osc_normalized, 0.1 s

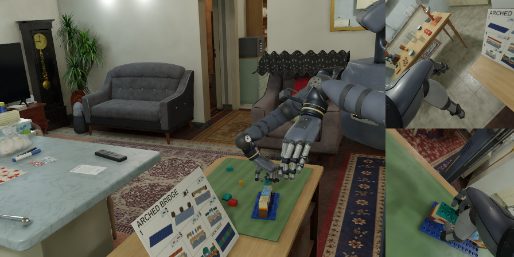R 301 -354 78, 1 0 -100, -80 60 0, 25, tips 16 19 107, 17 74 108, 6 44 74, -10 41 65, -22 40 57. L 532 162 395, 0 0 -100, -91 -42 0, 96, tips 15 12 123, 21 -106 124, 4 -106 125, -13 -107 122, -28 -104 102. Base. Camera 1082 935 792, -31 -90 -29, -94 35 -6

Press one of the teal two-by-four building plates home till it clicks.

[0.000, 0.000, 0.015, 0.000, 0.000, 0.000, 0.50, 0.000, 0.000, 0.000, 0.000, 0.000, 0.000, 0.000, 0.000, 0.000, 0.000, 0.000, 0.000, 0.000, 0.000, 0.000, 0.000, 0.000, 0.000, 0.000, 0.000, 0.000, -1.00, 0.000, 0.000, 0.000, 0.000, 0.000, 0.000, 0.000, 0.000, 0.000, 0.000, 0.000, 0.000, 0.000, 0.000, 0.000, 0.000, 0.000, 0.000]
